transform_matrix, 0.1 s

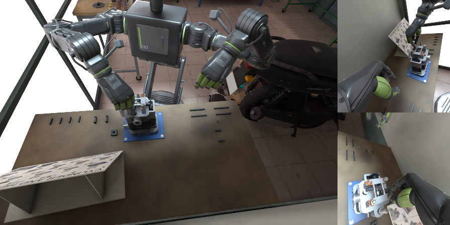R 522 31 1027, 1 -1 -100, 42 91 -1, 0, tips 7 39 124, 24 56 127, 7 45 69, -10 41 62, -21 41 56. L 404 273 1093, -8 -25 -97, -94 35 -1, 11, tips 15 -28 125, 15 -65 126, 7 -43 74, -10 -40 66, -22 -39 59. Base. Camera 822 246 1498, -54 -10 -83, -24 97 3
right matrix: -0.910 0.415 0.008 0.522 0.415 0.910 -0.011 0.031 -0.012 -0.007 -1.000 1.027; gripper: 0.000; thumb: 0.007 0.039 0.124; index: 0.024 0.056 0.127; middle: 0.007 0.045 0.069; ring: -0.010 0.041 0.062; little: -0.021 0.041 0.056
left matrix: -0.335 -0.938 -0.084 0.404 -0.905 0.346 -0.247 0.273 0.261 -0.007 -0.965 1.093; gripper: 0.011; thumb: 0.015 -0.028 0.125; index: 0.015 -0.065 0.126; middle: 0.007 -0.043 0.074; ring: -0.010 -0.040 0.066; little: -0.022 -0.039 0.059
base: 0.000 0.000 0.000

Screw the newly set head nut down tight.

right matrix: -0.909 0.416 0.007 0.523 0.416 0.909 -0.012 0.031 -0.011 -0.008 -1.000 1.027; thumb: 0.018 0.047 0.122; index: 0.020 0.045 0.123; ring: -0.010 0.041 0.061; little: -0.021 0.041 0.055
left matrix: -0.336 -0.938 -0.084 0.404 -0.905 0.346 -0.247 0.273 0.260 -0.007 -0.965 1.093; index: 0.015 -0.065 0.125; middle: 0.006 -0.044 0.074; little: -0.021 -0.039 0.059
